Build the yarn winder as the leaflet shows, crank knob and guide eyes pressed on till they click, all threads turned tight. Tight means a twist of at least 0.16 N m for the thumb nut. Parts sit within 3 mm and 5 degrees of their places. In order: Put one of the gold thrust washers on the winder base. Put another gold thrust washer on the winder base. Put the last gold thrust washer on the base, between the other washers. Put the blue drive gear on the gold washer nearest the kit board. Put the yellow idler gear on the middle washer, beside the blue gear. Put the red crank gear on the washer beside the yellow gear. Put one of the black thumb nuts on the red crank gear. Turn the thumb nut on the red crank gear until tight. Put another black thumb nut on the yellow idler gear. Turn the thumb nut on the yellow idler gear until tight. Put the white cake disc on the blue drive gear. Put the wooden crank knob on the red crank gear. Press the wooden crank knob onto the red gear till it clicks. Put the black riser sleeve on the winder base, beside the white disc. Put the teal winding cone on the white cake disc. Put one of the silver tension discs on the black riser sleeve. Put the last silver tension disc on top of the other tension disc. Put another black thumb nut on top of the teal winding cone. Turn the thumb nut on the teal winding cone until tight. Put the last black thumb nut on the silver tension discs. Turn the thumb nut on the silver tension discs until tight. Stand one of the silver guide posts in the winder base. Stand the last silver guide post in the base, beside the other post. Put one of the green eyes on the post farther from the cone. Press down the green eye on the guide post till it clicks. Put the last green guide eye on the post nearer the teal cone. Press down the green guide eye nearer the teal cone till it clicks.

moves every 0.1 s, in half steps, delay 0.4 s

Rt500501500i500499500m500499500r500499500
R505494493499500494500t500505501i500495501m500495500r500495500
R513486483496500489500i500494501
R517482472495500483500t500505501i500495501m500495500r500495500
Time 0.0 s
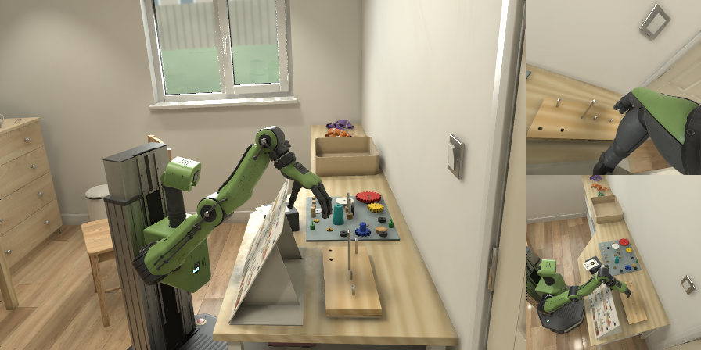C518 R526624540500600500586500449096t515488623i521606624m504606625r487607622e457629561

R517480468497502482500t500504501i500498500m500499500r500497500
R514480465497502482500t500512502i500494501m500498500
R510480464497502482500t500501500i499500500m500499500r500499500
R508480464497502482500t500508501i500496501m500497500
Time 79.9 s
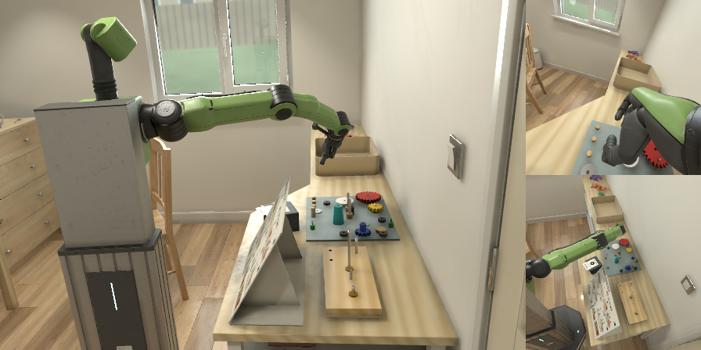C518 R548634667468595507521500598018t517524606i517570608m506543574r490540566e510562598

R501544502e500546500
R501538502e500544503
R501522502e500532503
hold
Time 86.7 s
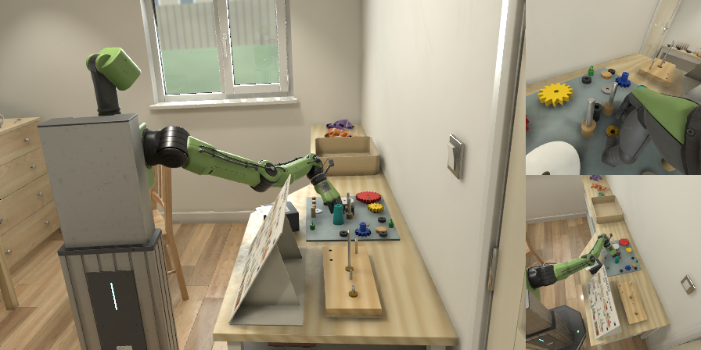C518 R563678650533594508524500403020t517523606i517571608m506543574r490540566e492624617

R498514501500496500500
R498512501
R500508500
R500506500500498500500
hold
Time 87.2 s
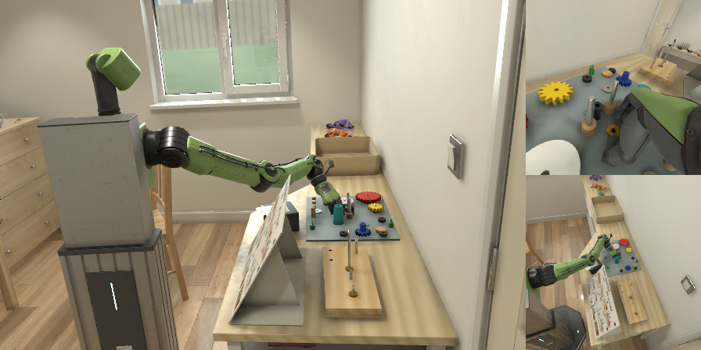C518 R563679650533594508524500403020t517523606i517571608m506543574r490540566e492625617

hold
hold
Rt501505500i501495500
hold
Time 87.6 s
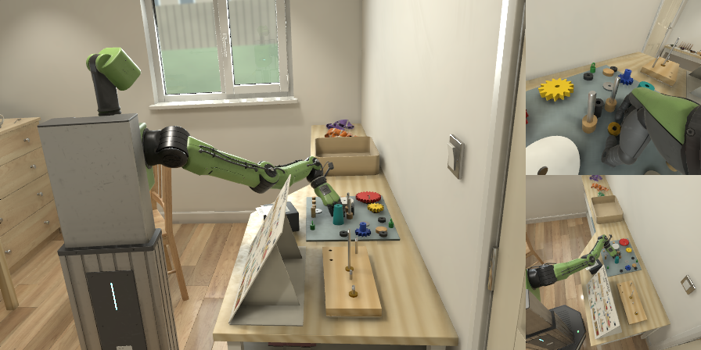C518 R563681651533594509526500403020t517523606i517571608m506543574r490540566e491625617

Ri500495500
Rt500502500i500495500
Ri500495500
Rt500502500i501495500
Rt500503500i501495500
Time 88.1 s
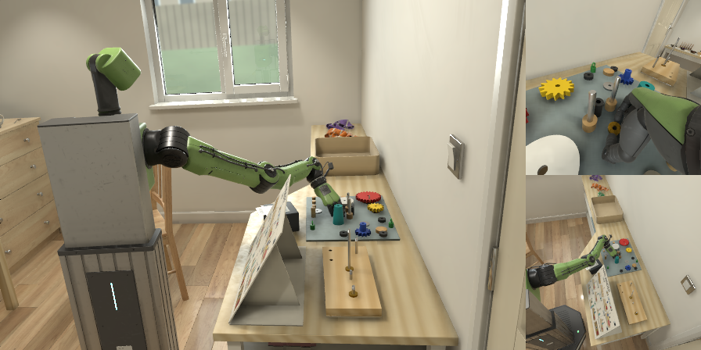C518 R563681651533594509526500403014t517527606i518567608m506543574r490540566e491625617

Rt500499500i500499500
Rt500503499i500496498m500500499r500500499
Rt500504498m500500497r500500497
Rt501505498i501496498
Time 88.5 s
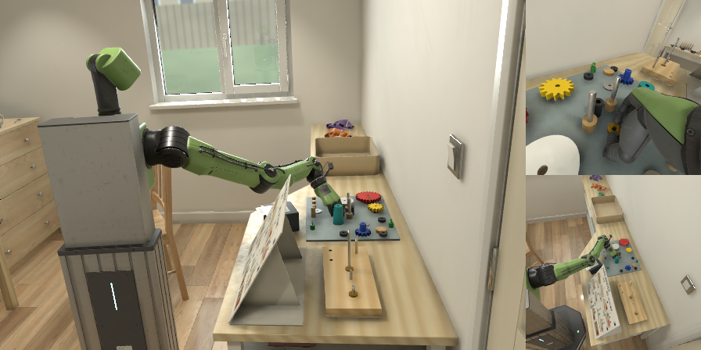C518 R563681651533594509526500403009t517528606i518562608m506543574r490540566e491625617

R500496500500502500500t500505498i501494497m500500497r500500497
R500490500i501493497m500500497r500500497
R500486500500504500500t500505497m500500497
R500482500500504500500t500506496i502492496m500500497r500501498
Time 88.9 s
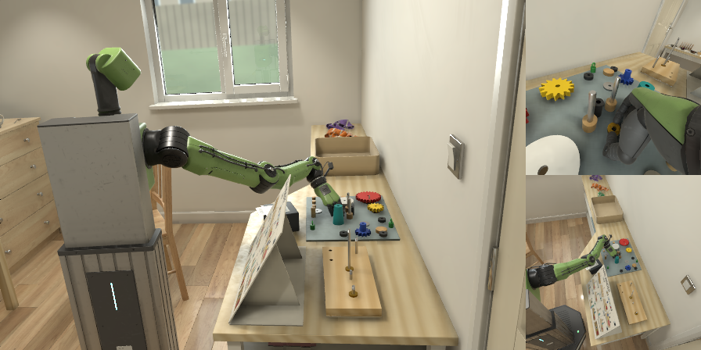C518 R563681651533594509526500403008t518529607i518562608m506544571r490540563e491625617

R500478500500504500500
R500480500500504500500t500507496i502490495m500501498r500501498
hold
Rt500508496i501489495m500501498r500501498
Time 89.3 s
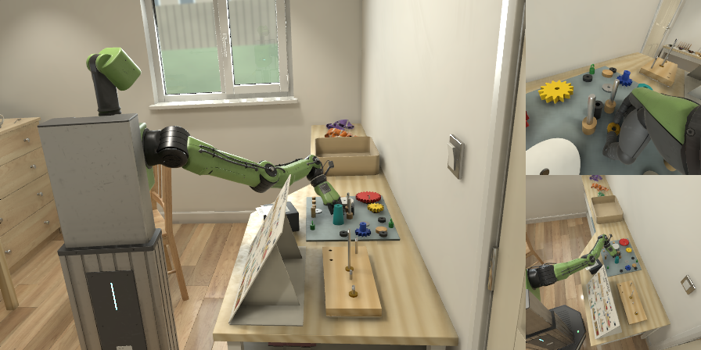C518 R563679651533594508524500403008t518530607i518562608m506544568r490540561e492625617

hold
Rt500509495i502489494m500500497r500501498
R498486510502496499500
R498462525503492497500
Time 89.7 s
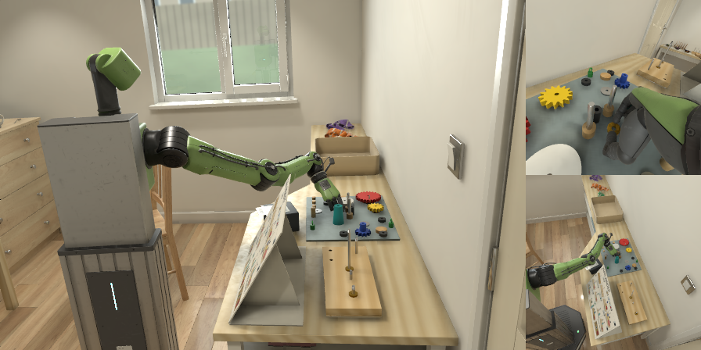C518 R563676651533594508522500402009t518530607i518562609m506545566r490542558e492624617

R503434537506486498500
R513416539507482496500
R525406531508480493500
R538404522506478492500
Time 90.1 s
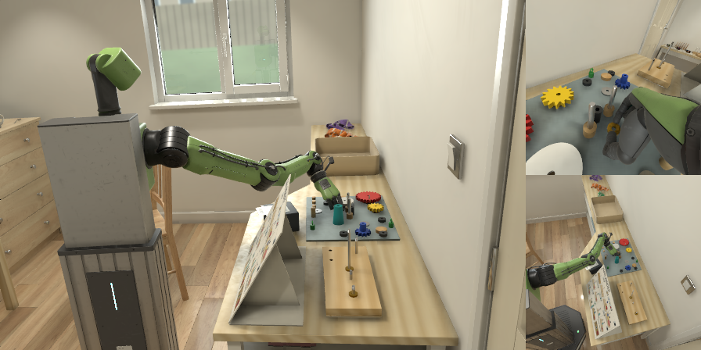C518 R563673653533594509525501403009t518530607i518562609m506545563r490543556e493623617

R549404513505476490500
R555404505505476488500
R557406498502478485500
R559408494502478485500
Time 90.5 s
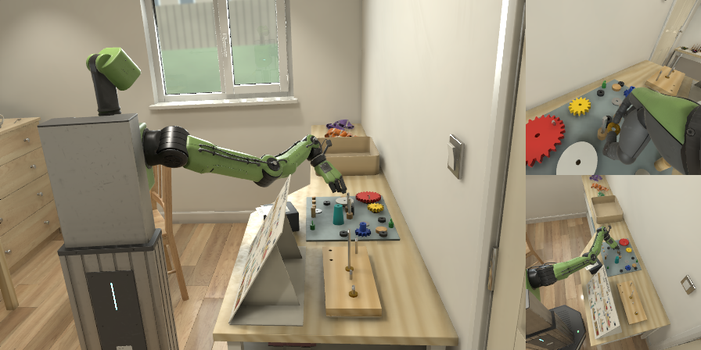C518 R566657659535592517536504407009t518530607i518562609m506545563r490543556e495620616

R560410490501478483500
R562410488500478482500
R562408486500476479500
R561408484499476477500
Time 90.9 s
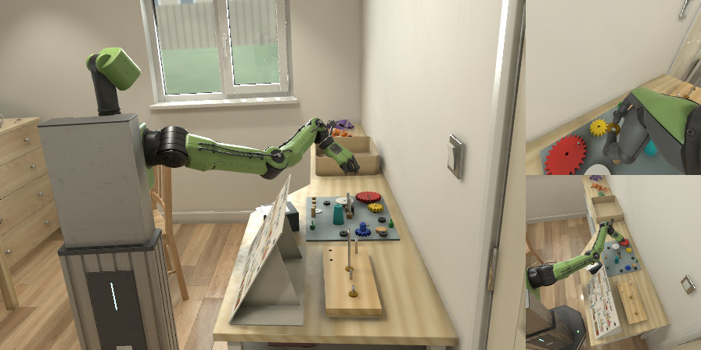C518 R579635660540588527553502415009t518530607i518562609m506545563r490543556e501610612

R559412483496476474500
R559418483496476471500
R556424485495478470500
R549432489494478468500
